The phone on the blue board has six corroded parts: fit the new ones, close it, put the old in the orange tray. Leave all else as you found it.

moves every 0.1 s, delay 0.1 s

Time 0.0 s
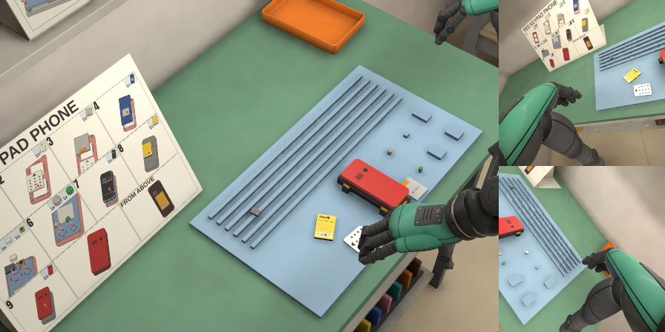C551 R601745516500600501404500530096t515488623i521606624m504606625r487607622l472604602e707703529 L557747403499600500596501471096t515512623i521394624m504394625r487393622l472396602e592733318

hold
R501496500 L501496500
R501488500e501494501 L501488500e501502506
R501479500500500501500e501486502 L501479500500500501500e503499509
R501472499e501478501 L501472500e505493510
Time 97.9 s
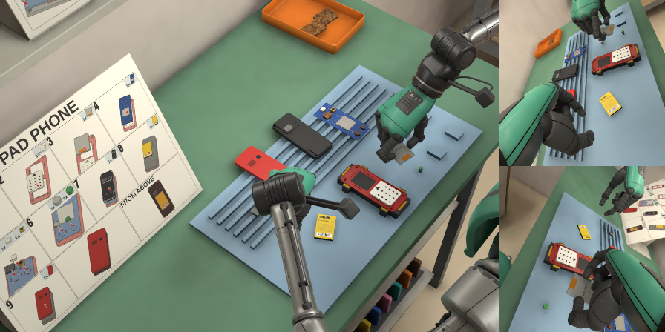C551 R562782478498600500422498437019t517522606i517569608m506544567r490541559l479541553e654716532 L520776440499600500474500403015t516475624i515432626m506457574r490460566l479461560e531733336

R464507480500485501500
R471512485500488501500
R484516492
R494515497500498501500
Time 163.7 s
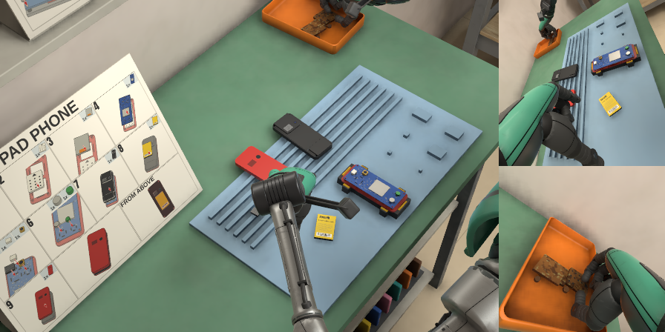C551 R545794592482597517434475571006t517532606i518562608m506543574r490540566l479539559e635715528 L520776440499600500474500403069t515512623i515399625m506456575r490460566l478461559e531732336

hold
hold
R500494500 L499500501t500491501i500503500
R500488500 L498500502500501500500t500485501i500508500
R500483500 L496500503500502500500t500484499i500509500
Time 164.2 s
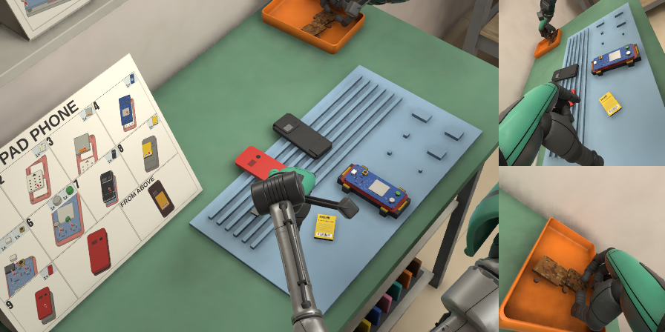C551 R544792592482597517434475570006t517532606i518562608m506543574r490540566l479539559e636714528 L519776440499600500473500404059t515504624i515404627m506456575r490460566l478461559e531733337

R501481499 L495500504500503500500t500487492i500506499
R502475496500498500500 L494500505500503500500t501486483i500508490
R504471491499496500500e521485506 L494500506500503500500i500510484
R509474476498490499500 L492501507500504500500t501490490i501510483
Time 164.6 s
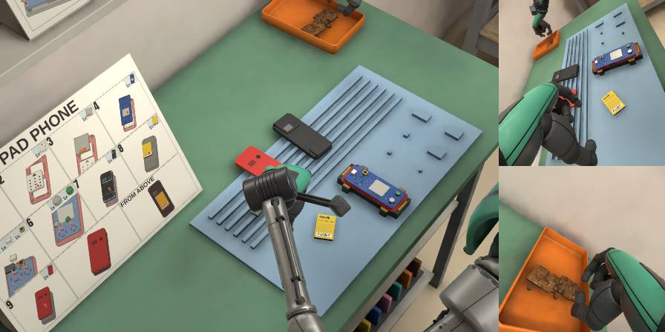C551 R545783590481597517432475569006t517532606i518562608m506543574r490540566l479539559e641708530 L517776442499600500470500405034t516486610i515417617m506456575r490460566l478461559e530735340

R515482461497483497500 L491501508500505500500t500489496i501510490
R520491451497479496500 L490501509500505500500t501489499i502511497
R520495448497477496500e539492503 L489500510500506500500t501490500i501511500
R520498447497477496500 L487501511500506500500i501510500
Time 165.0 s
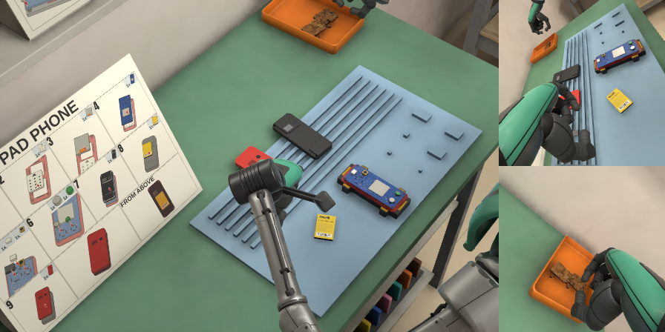C551 R552777573482598511416479550006t517532606i518562608m506543574r490540566l479539559e656703532 L513776446500600500463500407015t517473606i517430608m506456575r490460566l478461559e528738346

R519499447497476496500 L486502512500507501500i500505500
R519499447497477495500 L485501512500507501500t500499500i500504500
R519498447497477495500 L485502513500508500500t499505499i500503499m500500499
R520499446498477495500 L485504513500508500500t500503500i500501500
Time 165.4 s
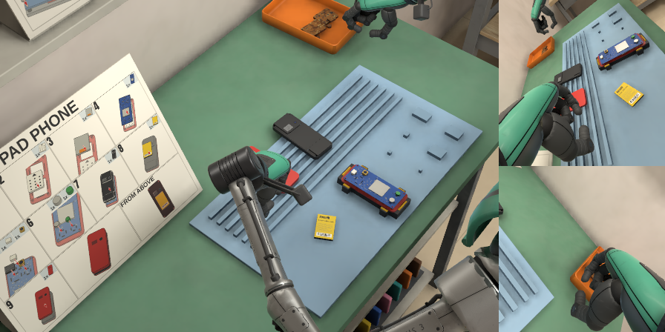C551 R560776553486599504404485522006t517532606i518562608m506543574r490540566l479539559e668702532 L507777450500600500454500411009t517471607i518437608m506457574r490460566l478461559e526741355

R520498447498476496500 L486506513500507501500t500501500i500501500
R520499447499476496500e516500497 L487508511500506501500t500497499i500502499m500500499r500500499l501500499
R519498447499477495500 L489510509500505500500t500498500i500501500m500500501r500500501l501500500
R519498447500477495500 L493512506500504500500t500499500m500500501
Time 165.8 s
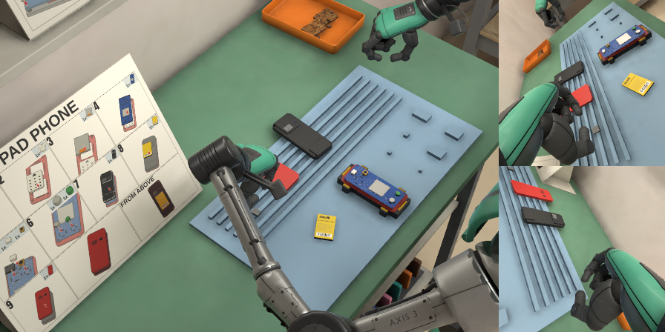C551 R568776532491600501401491491006t517532606i518562608m506543574r490540566l479539559e675702531 L502780455500600500446500416008t517471606i518438607m506457573r490460565l479461559e525743364

R518498450500478496500 L495512503t500499500i500499500r500500501l500500501
R517499455500480496500 L498512501500501501500
R514499462500484497500 L500512500t500499500
R510499472500488497500 L500511500
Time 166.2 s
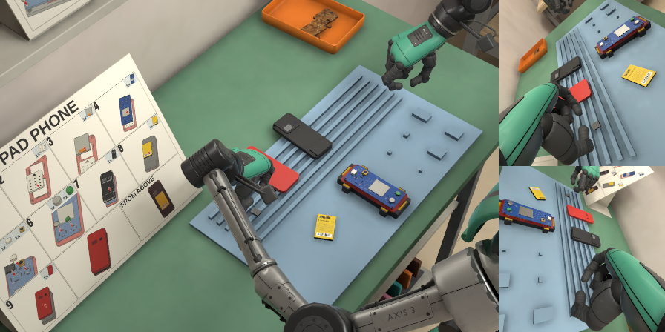C551 R575775514496600501406496465006t517532606i518562608m506543574r490540566l479539559e679703530 L501785456499600500444500417008t517470606i518437607m506457574r490460566l479461560e525744366

R507500482500492498500 L500510500
R504500491 L500508501
L501507500
L500504500
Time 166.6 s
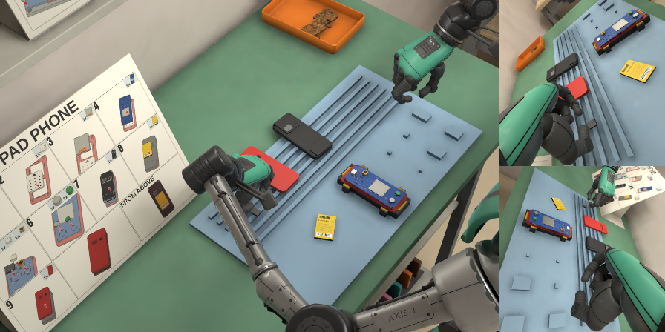C551 R577775509497600501409498458006t517532606i518562608m506543574r490540566l479539559e679703530 L501789456499600500444500417008t517469606i518437607m506457574r490460566l479461560e526745367

R500500500 L500503499
R500500500499499500500
L500501500
R500500500500500500500
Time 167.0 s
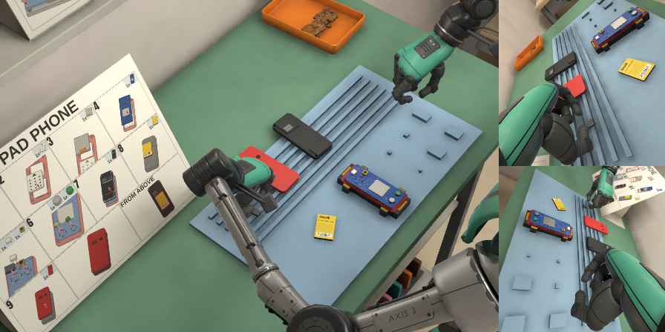C551 R577775509497600500409497458006t517532606i518562608m506543574r490540566l479539559e679703530 L500790456499600500444500417008t517469606i518437607m506457574r490460566l479461560e526745366

hold
hold
hold
L500505500
L501510500
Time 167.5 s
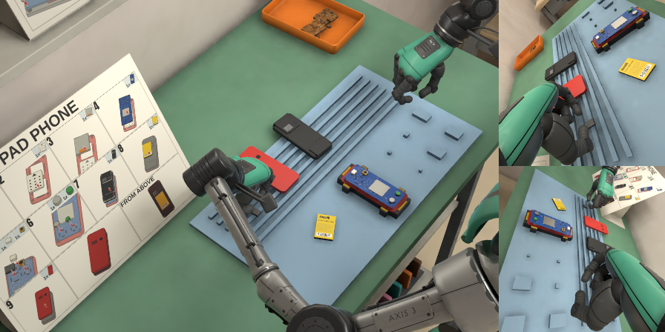C551 R577775509497600500409498458006t517532606i518562608m506543574r490540566l479539559e679703530 L500790456499600500444500417008t517469606i518437607m506457574r490460566l479461560e526745367

L501513500
L500511500
hold
hold
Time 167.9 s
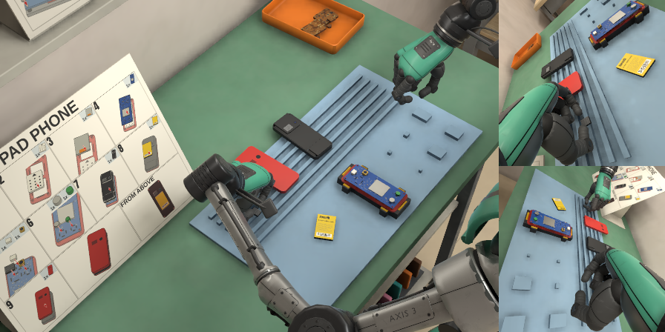C551 R577775509497600500409498458006t517532606i518562608m506543574r490540566l479539559e679703530 L500795456499600500444500417008t517469606i518437607m506457574r490460566l479461560e527747367

L501500500
Lt500495500i500505500
hold
hold
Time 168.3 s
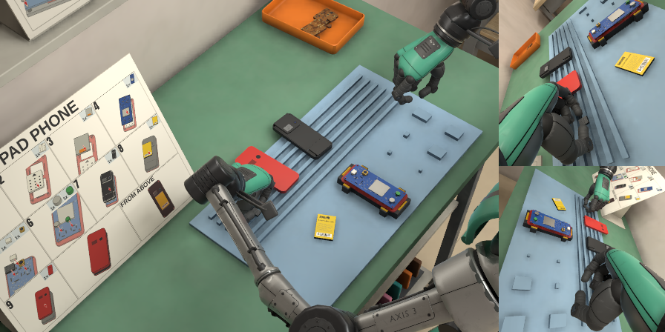C551 R577775509497600500409498458006t517532606i518562608m506543574r490540566l479539559e679703530 L501795456499600500444500417003t517466606i518440608m506457574r490460566l479461560e527747367

Li500505500
hold
Lt500502499i500501499m500500499r500500499l500500499
Lt501500498i501501498m500500497r500500497l500500497
Lt501499498l501500497
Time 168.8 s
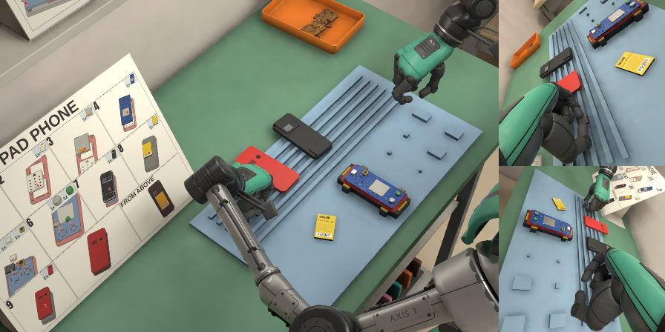C551 R577775509497600500409498458006t517532606i518562608m506543574r490540566l479539559e679703530 L501795456499600500444500417002t517466606i518443608m506457574r490460566l478461559e527747367

Lt501497499i501503499m500500497r500500497
Lm500500497r500500497l501499498
L500498500t500498500m500500497l500500498
L500495500m500500497r500499497l500499498
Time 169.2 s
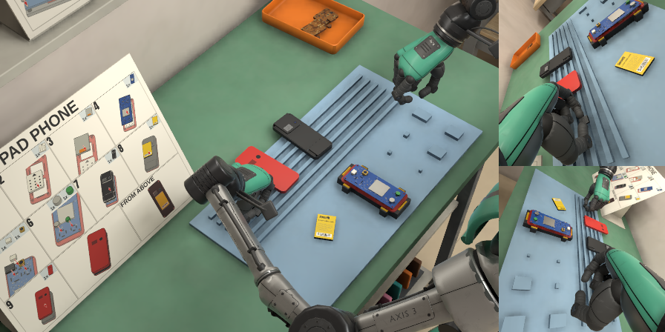C551 R577775509497600500409498458006t517532606i518562608m506543574r490540566l479539559e679703530 L501795456499600500444500417001t518466606i519443608m506457570r490460562l479460556e527747367

L500493500t500497499l500499498
L500492500i500503499m500499498
L500494499
hold
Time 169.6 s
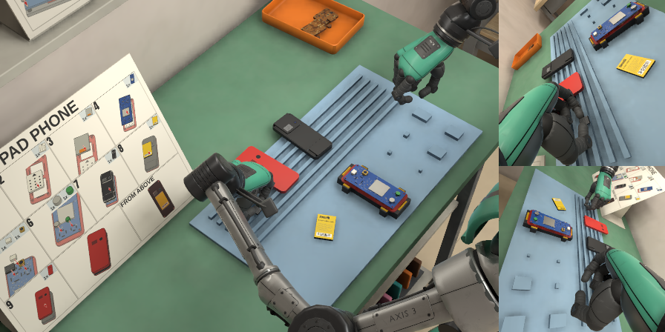C551 R577775509497600500409498458006t517532606i518562608m506543574r490540566l479539559e679703530 L501792456499600500444500417001t518466606i519443608m506456567r490459560l479459554e527746367

L500499500
hold
hold
L500492500
L501484500500499500500
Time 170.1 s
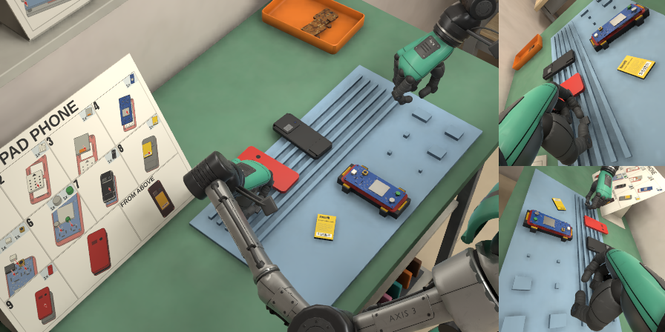C551 R577775509497600500409498458006t517532606i518562608m506543574r490540566l479539559e679703530 L501791456499600500444500417002t518466606i519443608m506456566r490459559l479459554e526746367

L507477502501494500500
L514476504500487500500e500493485
L523481506500479500500
L530489508500473499500
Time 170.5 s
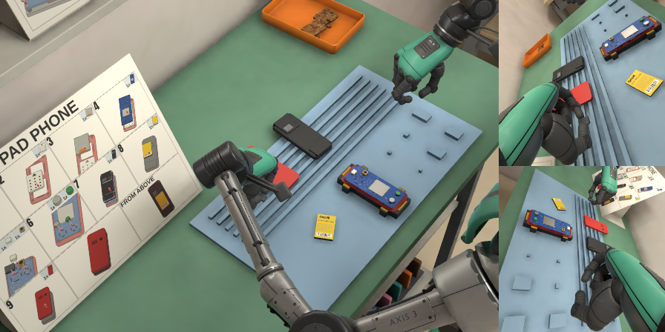C551 R577775509497600500409498458006t517532606i518562608m506543574r490540566l479539559e679703530 L505782458499600500458499409002t518466606i519443608m506456566r490459559l479459554e526743362

L535497509500470499500
L535498510500470499500
L534499510500470500500
L534500510500469500500
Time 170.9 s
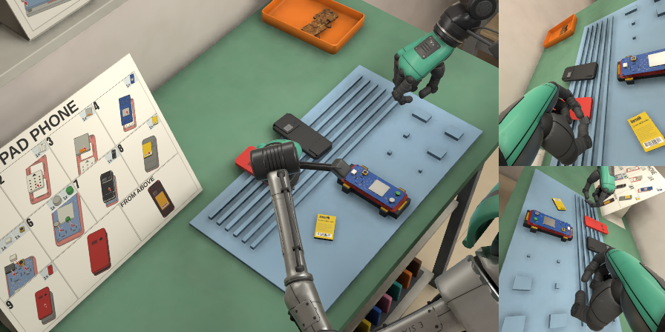C551 R577775509497600500409498458006t517532606i518562608m506543574r490540566l479539559e679703530 L519782461500600499498499400002t518466606i519443608m506456566r490459559l479459554e529745356

L534500510500469500500
L535500510500469499500
L534499510500469500500
L533499511500469500500
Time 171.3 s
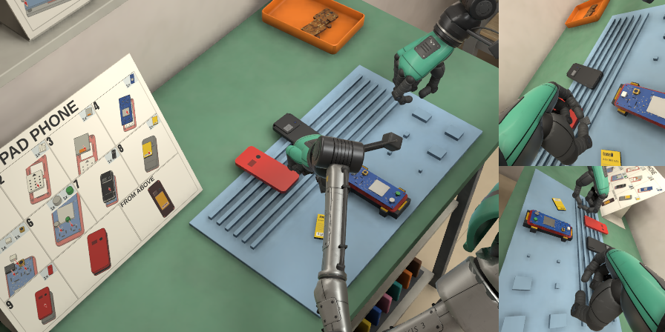C551 R577775509497600500409498458006t517532606i518562608m506543574r490540566l479539559e679703530 L533782466500600500540500408002t518466606i519443608m506456566r490459559l479459554e533753361

L532500510500470500500
L531503509500472500500
L527507508499475501500
L523511507499479501500
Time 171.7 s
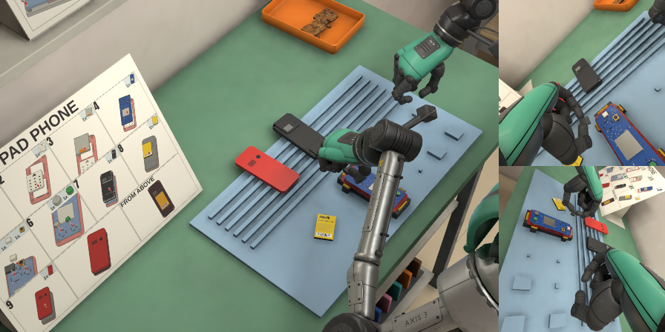C551 R577775509497600500409498458006t517532606i518562608m506543574r490540566l479539559e679703530 L545783469500600501572501430002t518466606i519443608m506456566r490459559l479459554e541762373

L514514504499488500500
L506515501
L500510499
L499504499500500500500
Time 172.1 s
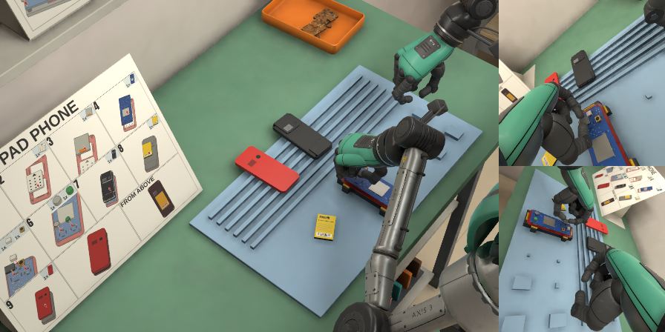C551 R577775509497600500409498458006t517532606i518562608m506543574r490540566l479539559e679703530 L548788471500600501579500438002t518466606i519443608m506456566r490459559l479459554e545765376

hold
L500500500
hold
L500502500500499501500t500496498i500504498r500499499
L501506499499498501500m500500499l500500499
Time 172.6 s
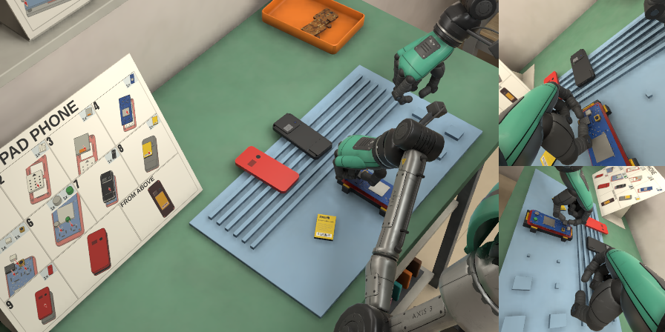C551 R577775509497600500409498458006t517532606i518562608m506543574r490540566l479539559e679703530 L548788470500600501579501438002t518466606i519443608m506456566r490459559l479459554e545765376

L501508499r500499498
L501508499500499500500m500500499
L500506500m500500499
L500505500
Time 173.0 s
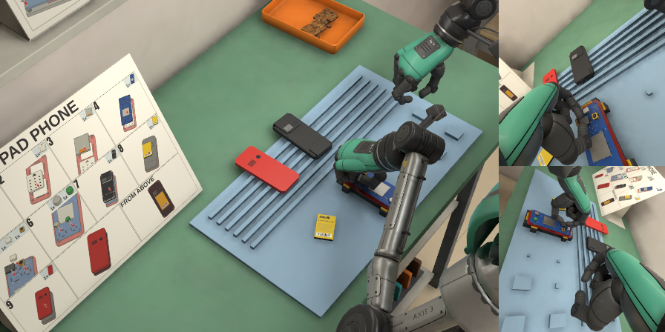C551 R577775509497600500409498458006t517532606i518562608m506543574r490540566l479539559e679703530 L548791470499600500580501440002t517466606i518443608m506456565r490458558l478459553e546766376

L500505500
hold
L501503500
L501501500
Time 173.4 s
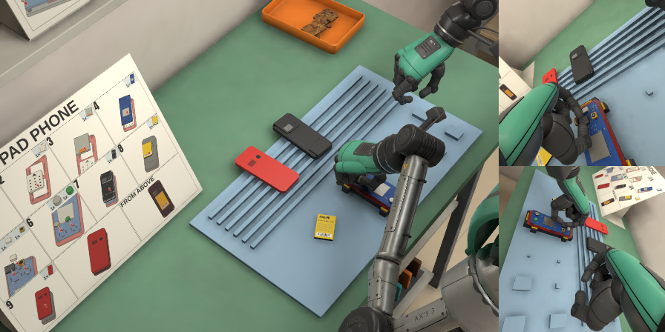C551 R577775509497600500409498458006t517532606i518562608m506543574r490540566l479539559e679703530 L548791470499600501580502440002t517466606i518443608m506456565r490458558l478459553e546766375

L501500500t500498499i500502499
Lt500500499i500501500
Lt500501500i500499500
Lt500502500i500498500
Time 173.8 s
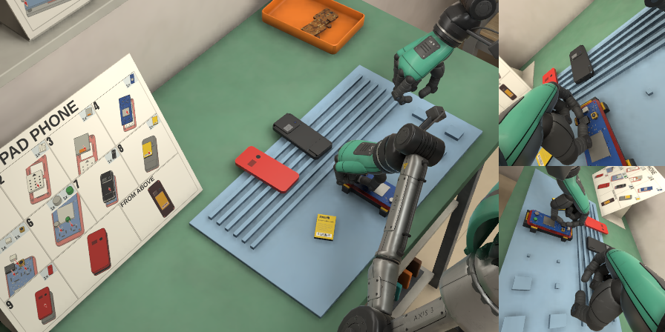C551 R577775509497600500409498458006t517532606i518562608m506543574r490540566l479539559e679703530 L548791470499600501580501440002t517466606i518443608m506456565r490458558l478459553e546766376

Lt500503500i500497500
Lt500504500i499496500
Lt500501500
Li499497500
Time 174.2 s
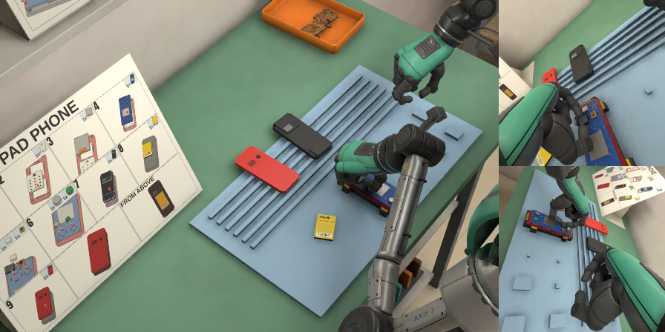C551 R577775509497600500409498458006t517532606i518562608m506543574r490540566l479539559e679703530 L548791470499600500580501440007t517470606i518440607m506456565r490458558l478459553e546766376

Li499497501
hold
hold
L499495500t500503500i499494501m500501504r500501502l500500502
L499490500i499494501m500501506r500502503
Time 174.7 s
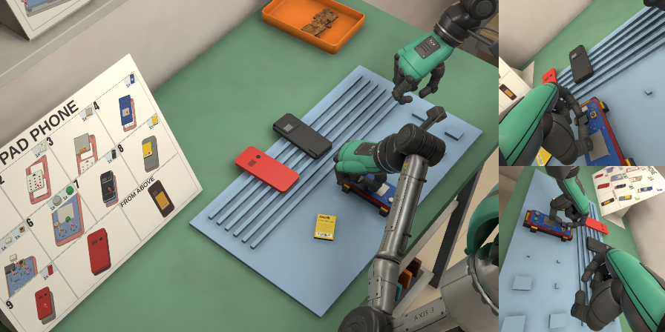C551 R577775509497600500409498458006t517532606i518562608m506543574r490540566l479539559e679703530 L548791470499600500580501440008t517469606i518436608m506456565r490458558l478459553e546766376

L500487500t500504500i499494500m500500506r500503504l501503503
L501486500i500499500m500500505r500502504l501502503
L500486500t500502501m500500504r500500502l501501503
L500486500i500501500r500500502l500500502
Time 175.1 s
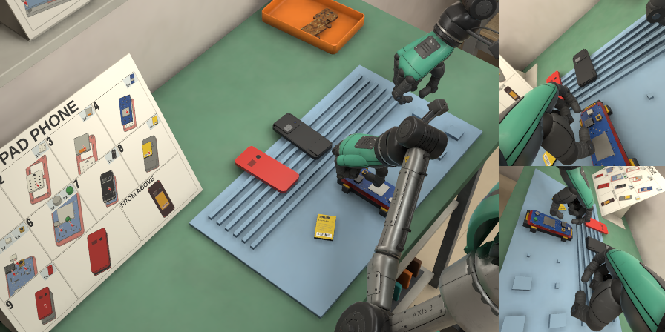C551 R577775509497600500409498458006t517532606i518562608m506543574r490540566l479539559e679703530 L548785470499600500580501440014t517473606i517432608m506457573r490461563l479461557e545765378

L500487500r500500502l500500502
L500488500
Lr500500502
L500497500r500499501l500499501
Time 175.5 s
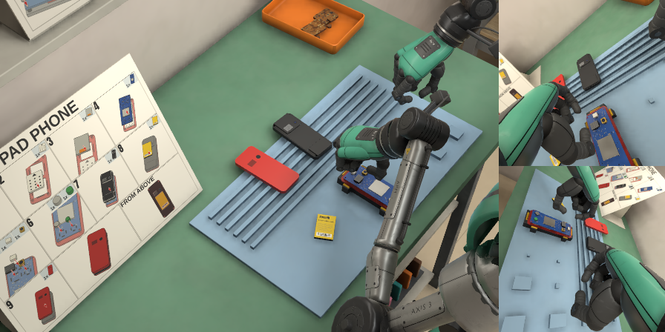C551 R577775509497600500409498458006t517532606i518562608m506543574r490540566l479539559e679703530 L548781470499600500580501440015t517474607i517432608m506457574r490461565l479461559e544765379

Lr500499501
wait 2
Lt500500501i500499502
Lt500506508i498492510
Lt500519516i498478516
Lt499531515i498470513
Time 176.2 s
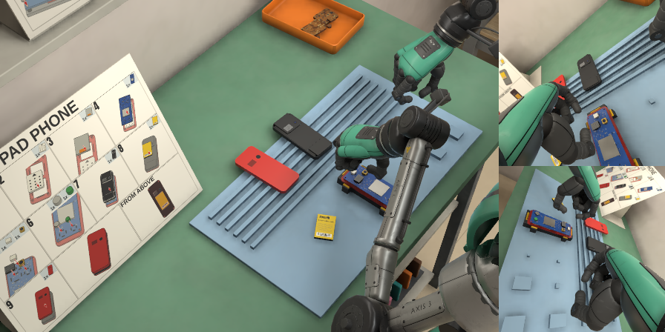C551 R577775509497600500409498458006t517532606i518562608m506543574r490540566l479539559e679703530 L548781470499600500580501440021t518477612i516427615m506457574r490460566l479461559e544765379

Lt500531508i500476506
Lt499519501i501487500
Lt498509499i501494499
hold
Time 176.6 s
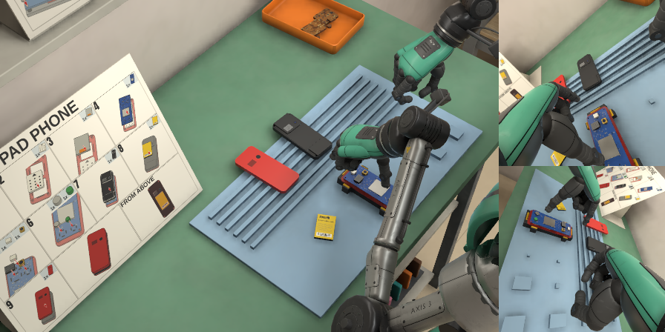C551 R577775509497600500409498458006t517532606i518562608m506543574r490540566l479539559e679703530 L548781470499600500580501440068t517510624i515398625m506457574r490460566l479461559e544765379

hold
hold
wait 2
L499494501500501500500e495496503
L498488502500504500500t500491502i500503501
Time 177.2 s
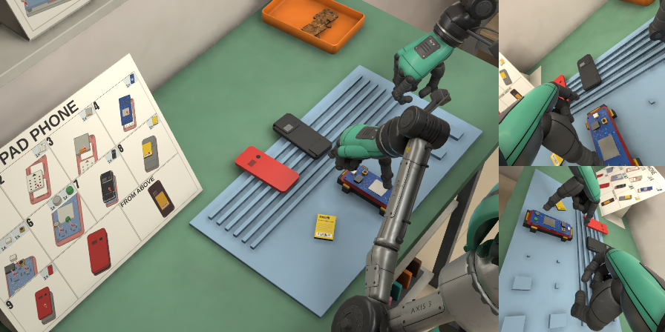C551 R577775509497600500409498458006t517532606i518562608m506543574r490540566l479539559e679703530 L548781470499600500580501440072t515512623i515395624m506457574r490460566l479461559e544764380

L494487507500510500500t500486502i500508502
L490492513500517500500t500483501i500512501
L485496517500523500500i500512500
L483498520500527500500t500496500i500509500
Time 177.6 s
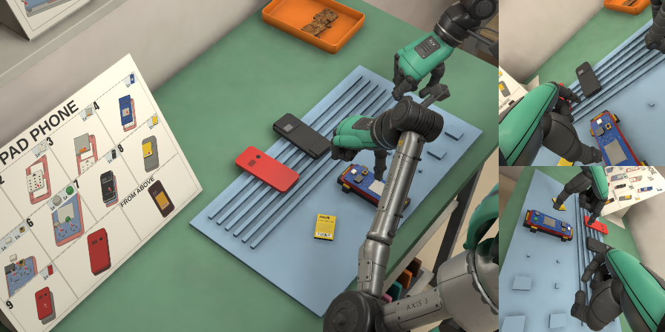C551 R577775509497600500409498458006t517532606i518562608m506543574r490540566l479539559e679703530 L545777474499600500569501428051t515497625i515406626m506457574r490460566l479461559e540761380

L482499521500529499500t500499500
L483499522501530499500
L483499522501530499500t500499500
L482500522501530500500
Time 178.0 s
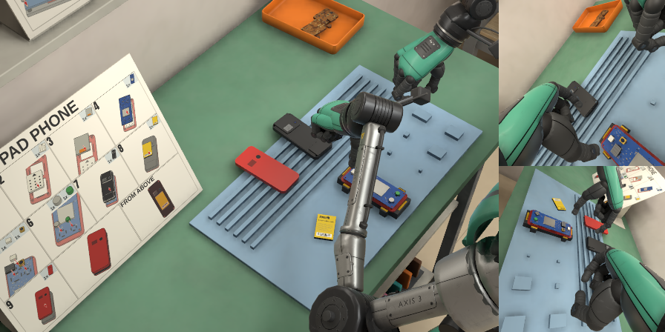C551 R577775509497600500409498458006t517532606i518562608m506543574r490540566l479539559e679703530 L539776482500600500535500406045t515494624i515412626m506457574r490460566l479461559e534756381

L482500522501530500500
L482500522501530500500
L482499522501530499500
L482500522501530499500
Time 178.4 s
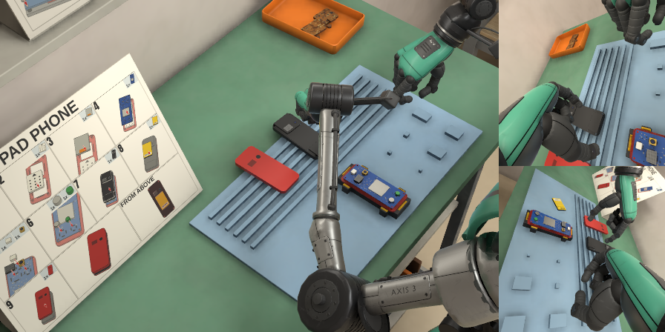C551 R577775509497600500409498458006t517532606i518562608m506543574r490540566l479539559e679703530 L531776491499600499495499400045t515494624i515412626m506457574r490460566l479461559e531750388

L482500522501529500500
L483500521501529500500
L483501521501529500500
L483504521501529500500
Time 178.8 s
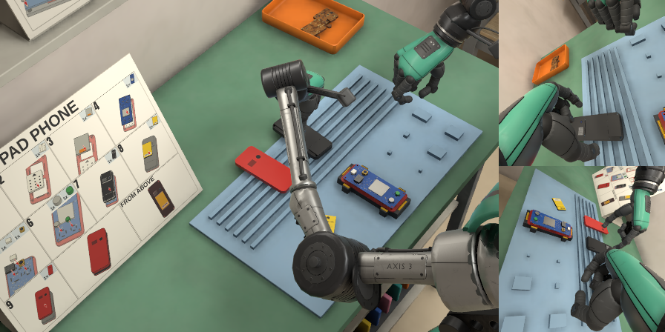C551 R577775509497600500409498458006t517532606i518562608m506543574r490540566l479539559e679703530 L524777499501600500455500411045t515494624i515412626m506457574r490460566l479461559e531742402

L486511518500524501500
L490517513500518501500
L494519506500510501500
L497516501
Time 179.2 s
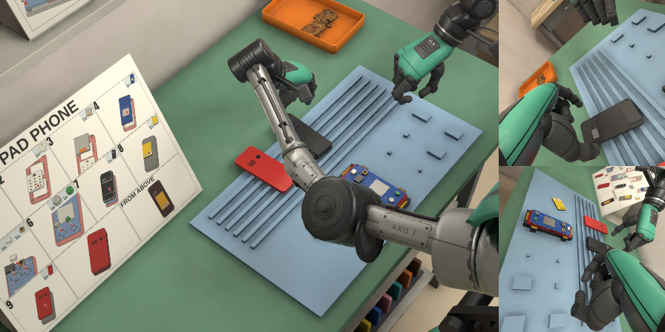C551 R577775510497600500409498458006t517532606i518562608m506543574r490540566l479539559e679703530 L520781506501600500430500428045t515494624i515412626m506457574r490460566l479461559e536734417

R500499499 L499510499
hold
hold
hold
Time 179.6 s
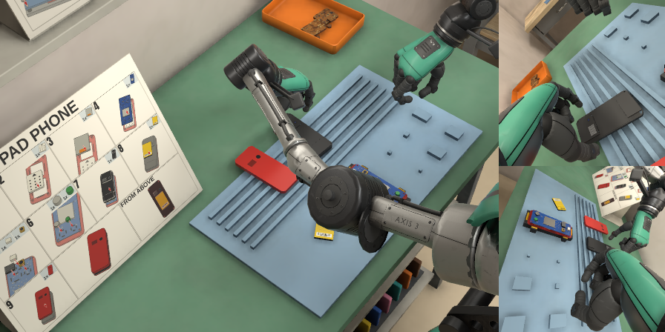C551 R577775509497600500409498458006t517532606i518562608m506543574r490540566l479539559e679703530 L519785506500600500429500429045t515494624i515412626m506457574r490460566l479461559e536735417

L500505500
L500510499
L500513499
L500511500
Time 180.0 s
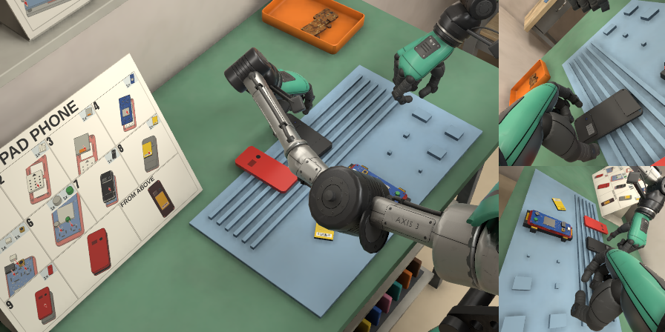C551 R577775509497600500409498458006t517532606i518562608m506543574r490540566l479539559e679703530 L519788506500600500429500429045t515494624i515412626m506457574r490460566l479461559e537736418

L500510500
L501509500
hold
L500502500
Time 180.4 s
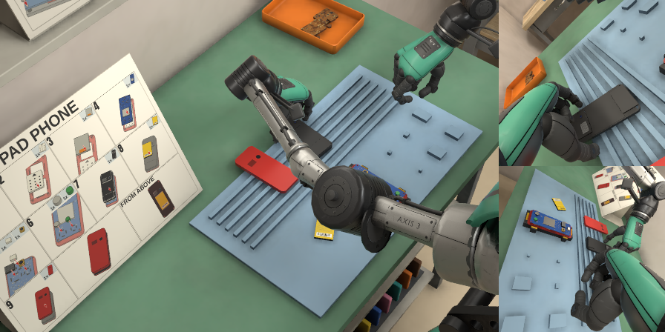C551 R577775509497600500409498458006t517532606i518562608m506543574r490540566l479539559e679703530 L519792506500600500429500429045t515494624i515412626m506457574r490460566l479461559e538736418

hold
Lt500496500i500503500
L500499500
Lt500496500
Lt500496500i500503500
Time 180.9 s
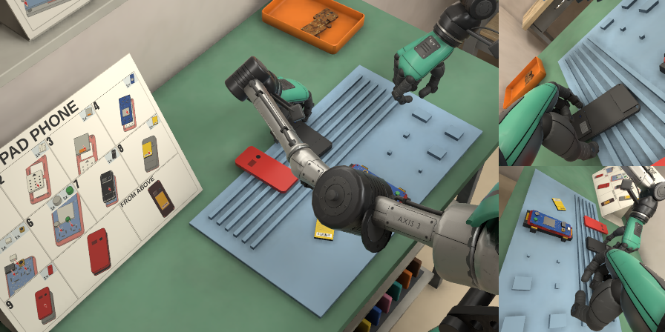C551 R577775509497600500409498458006t517532606i518562608m506543574r490540566l479539559e679703530 L519792506500600500429500429039t515490624i516415626m506457574r490460566l479461559e538736418

Lt500496500
Lt500496500i500503500
Lt500497500i500503500
Lt500497500i500504500
Lt500497500i500504500
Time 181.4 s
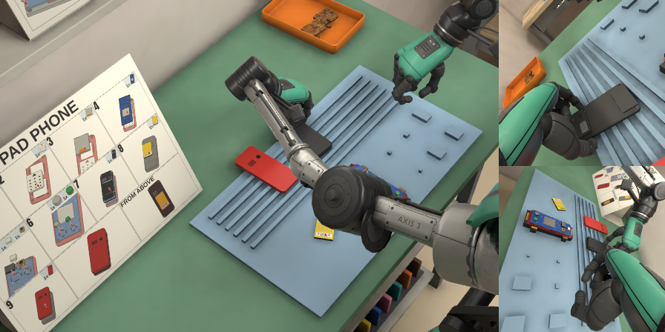C551 R577775509497600500409498458006t517532606i518562608m506543574r490540566l479539559e679703530 L519792506500600500429500429033t515486624i516419626m506457574r490460566l479461559e538736418

Lt500496500i500505500
Lt500497499i500503499
Lt501490499i501509499m500500498r500500498l500500498
Lt501484497i501515497m500500497r500500497
Lt501483497i501516497m500500497l501500497
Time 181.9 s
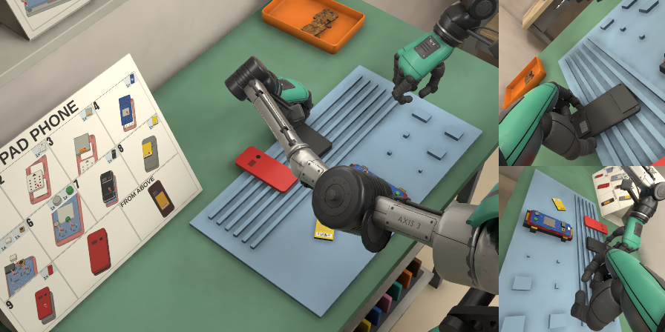C551 R577775509497600500409498458006t517532606i518562608m506543574r490540566l479539559e679703530 L519792506500600500429500429030t515484624i516421625m506457573r490460565l478461558e538736418

L500498500t501482497i501518497m500500497r500500497
L500495500m500500497r500500497l501499498
L500492500m500500497l500500498
L500490500m500500497r500500497l500500498
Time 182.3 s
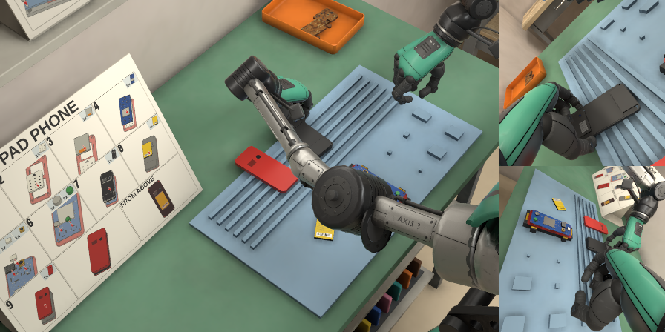C551 R577775509497600500409498458006t517532606i518562608m506543574r490540566l479539559e679703530 L519791506500600500429500429029t515483624i515422625m506457569r491460561l479460556e537736418

L500491500
L500491500m500500497r499499497l500499498
L500494499
L500496499
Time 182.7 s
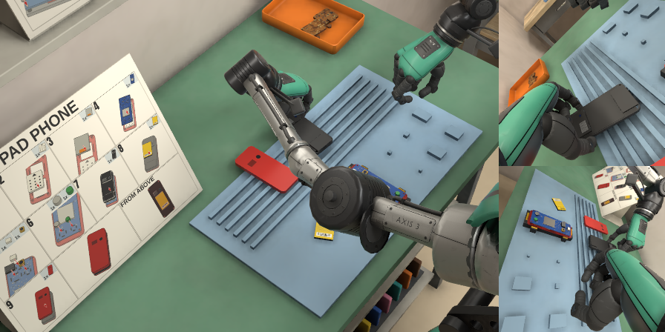C551 R577775509497600500409498458006t517532606i518562608m506543574r490540566l479539559e679703530 L519787506500600500429500429029t515483624i515422625m506456566r490459558l479460553e537735418

Lm500499498r500499498l500499498
hold
hold
L500493500t500482497m500499499r500498499
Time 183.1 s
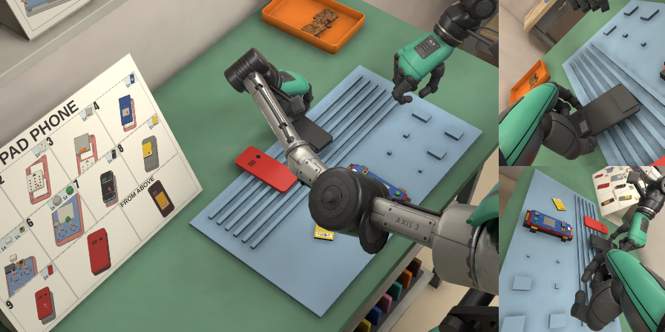C551 R577775509497600500409498458006t517532606i518562608m506543574r490540566l479539559e679703530 L519787506500600500429500429030t515483624i515422625m506456563r490458556l478458551e537735417

L502485499
L509479491500499500500
L518480481499498500500e486515468
L528485469499497499500e485522456
